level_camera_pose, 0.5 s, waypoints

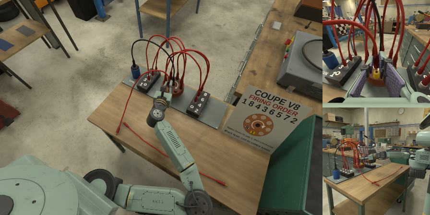R 30 682 544, 26 23 94, 96 0 -27, 14. Base. Camera 851, -1 86 51, 100 1 0
R507671386526523594596500473014 B500500500

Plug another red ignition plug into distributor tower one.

R508673386526520594596500473000
